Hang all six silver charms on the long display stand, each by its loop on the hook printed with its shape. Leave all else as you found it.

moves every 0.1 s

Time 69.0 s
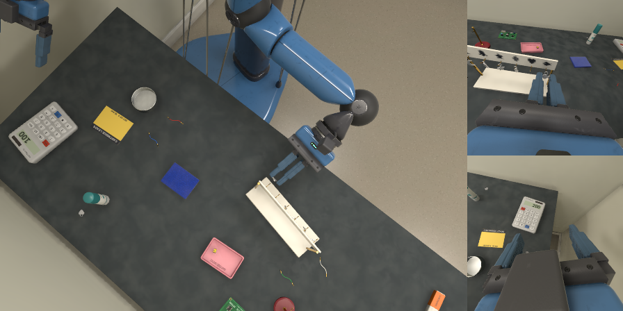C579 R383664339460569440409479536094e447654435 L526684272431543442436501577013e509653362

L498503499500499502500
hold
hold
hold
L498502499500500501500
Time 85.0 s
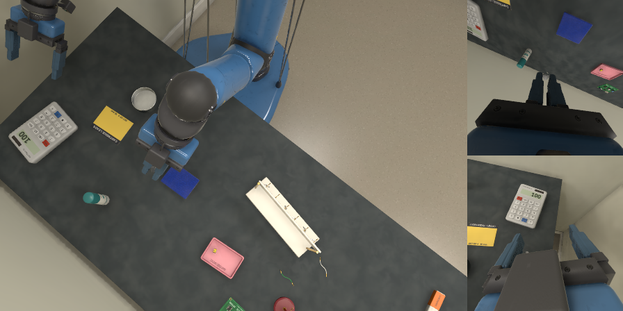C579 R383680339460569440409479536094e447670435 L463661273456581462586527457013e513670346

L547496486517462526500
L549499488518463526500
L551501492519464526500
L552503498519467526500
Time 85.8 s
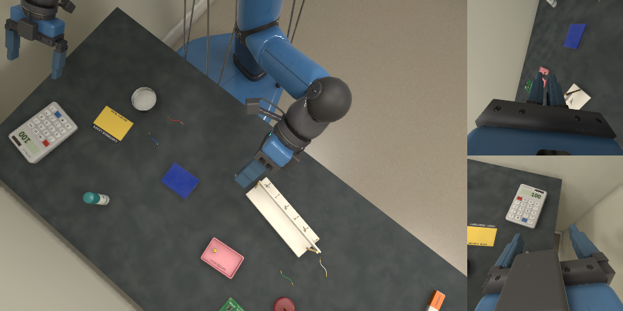C579 R383680339460569440409479536094e447670435 L509663270440562450522573565013e515670360

L547519503524471532500
L542523501525473532500
L535527498525476531500
L524529494523479528500
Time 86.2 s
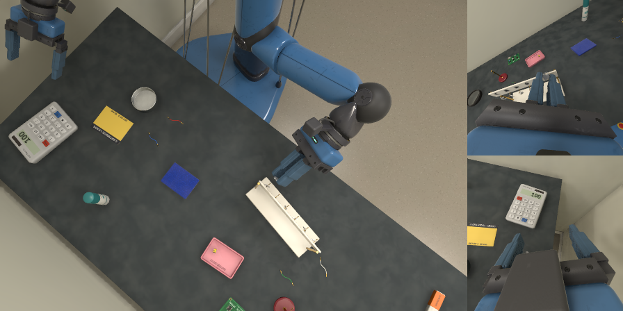C579 R383680339460569440409479536094e447670435 L528673271434550444460539583013e514670358

L513528490520483524500
L503521489515488518500
L498514492511492513500
L498508495506495507500
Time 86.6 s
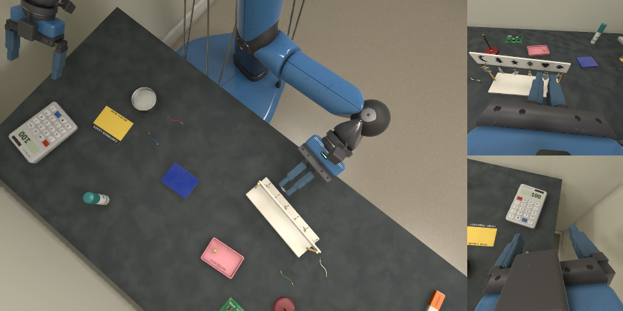C579 R383680339460569440409479536094e447670435 L531683267431543442437503578013e515670356

L499504498502498503500
hold
hold
hold
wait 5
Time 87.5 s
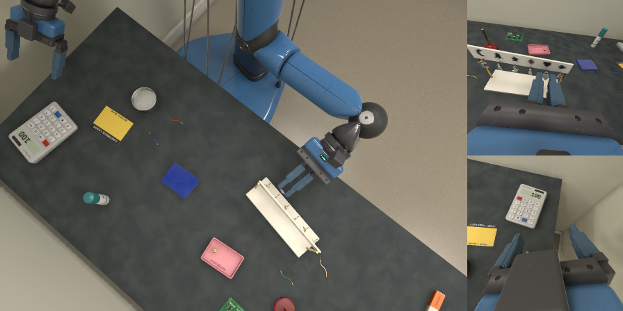C579 R383680339460569440409479536094e447670435 L530684266431542442436500577013e515670357

L499502499
L498504498
L497504498
L498504498
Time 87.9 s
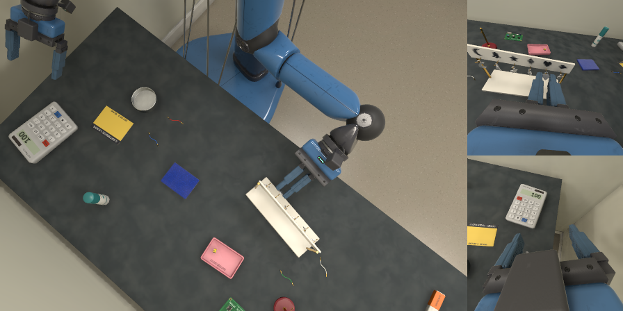C579 R383680339460569440409479536094e447670435 L529685265430542442436500577013e515670357

L498504498
L498503498
L498502498
L498502499
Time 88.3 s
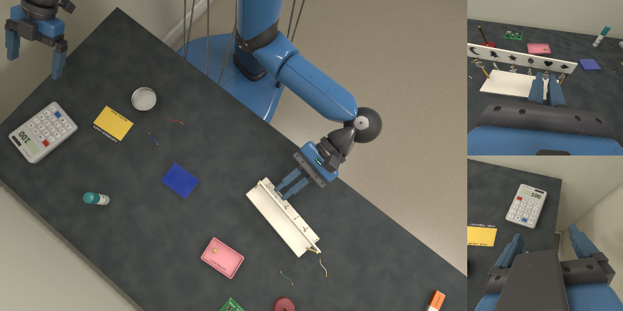C579 R383680339460569440409479536094e447670435 L528687264431542442436500577013e515670357

L498501499
hold
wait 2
L501499500500500500510
L501500500500500500508
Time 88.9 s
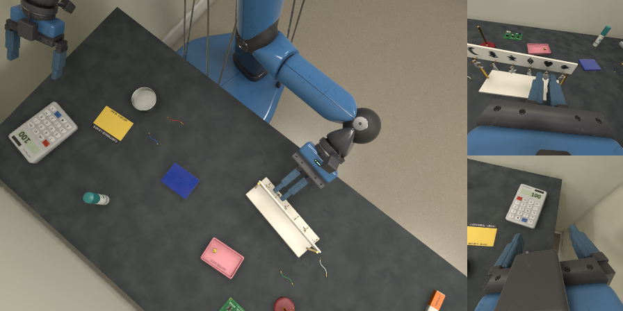C579 R383680339460569440409479536094e447670435 L528687264431542442436500577013e515670357

L500500500
hold
hold
hold
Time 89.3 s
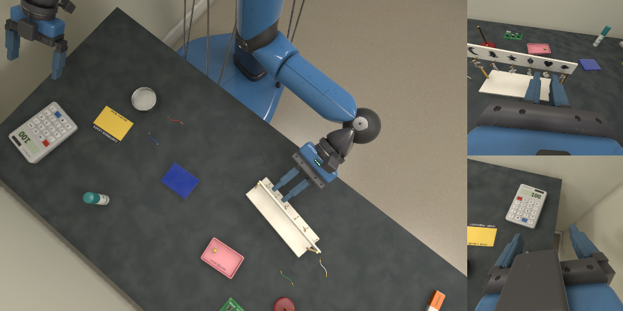C579 R383680339460569440409479536094e447670435 L528687264431542442436500577021e515670357

hold
hold
hold
L504497504
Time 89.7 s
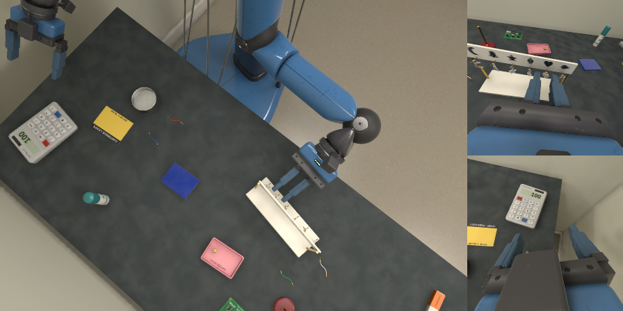C579 R383680339460569440409479536094e447670435 L528687264431542442436500577021e515670357

L508492507
L510483509
L513475510500500500526
L515475512
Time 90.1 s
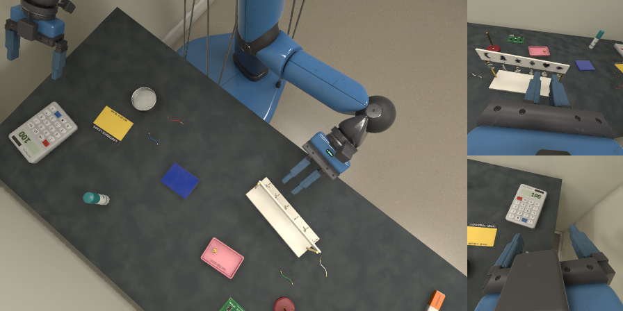C579 R383680339460569440409479536094e447670435 L533680268431542441436500576021e516670356

L516481514500500500540
L514487512500500500540
L511491509500500500540
L508496506500500500540
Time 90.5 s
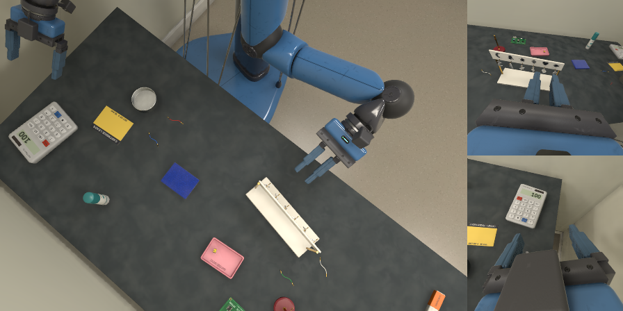C579 R383680339460569440409479536094e447670435 L539673273431542441435500576022e518670354

L505499504500500500540
L502500502500501500540
L500500500500500500540
L500500500500500500533
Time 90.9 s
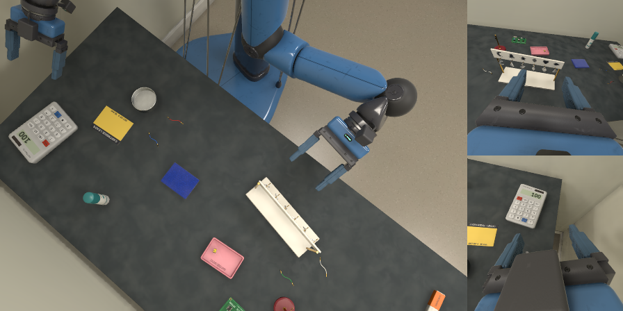C579 R383680339460569440409479536094e447670435 L540673274431542441435500576080e518670354

hold
hold
hold
hold
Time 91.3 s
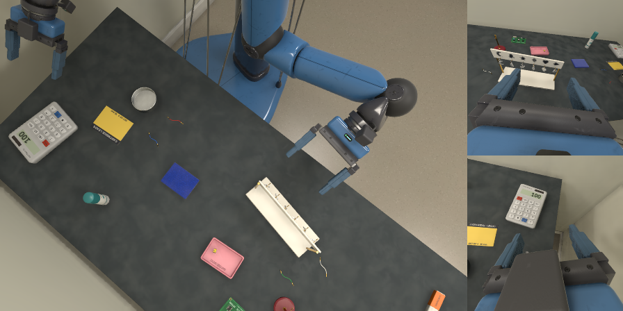C579 R383680339460569440409479536094e447670435 L540673274431542442436500576094e518670354

hold
hold
hold
hold
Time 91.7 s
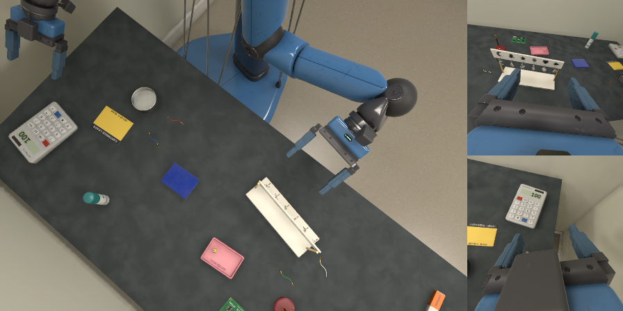C579 R383680339460569440409479536094e447670435 L540673274431542441436501576094e518670354

done
